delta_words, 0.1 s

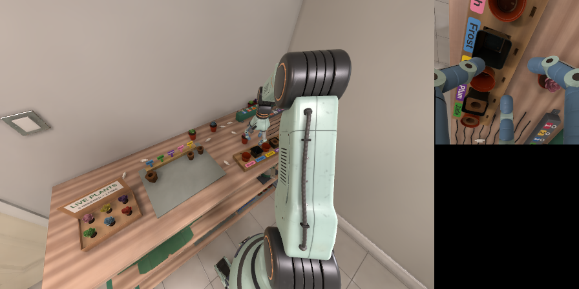R 215 552 574, 1 100 0, -34 1 94, 58, tips 0 -37 147, 32 18 147, -32 19 147. Base. Head -33 46. Camera 1534, 0 72 69, 100 0 0

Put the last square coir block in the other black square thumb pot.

R left 50 near 17 ccw 1 tipleft 1 open 1t500500500i499500500m500500500 B500500500
